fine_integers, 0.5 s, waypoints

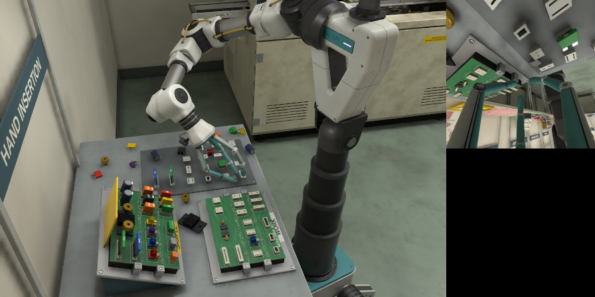R 312 -70 65, -43 50 -75, -90 -23 36, 35, tips 0 -15 200, 25 14 200, -25 14 200. Base. Camera 758 748 892, -35 -71 -61, -89 45 -1
31150,-7038,6545,-21341,18883,10617,3548,0,-1523,19967,2497,1391,19954,-2488,1409,19979,0,0,0

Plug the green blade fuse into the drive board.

31079,-10249,6595,-25788,9616,9521,3513,0,-1508,19943,2497,1375,19969,-2498,1405,19974,0,1,0
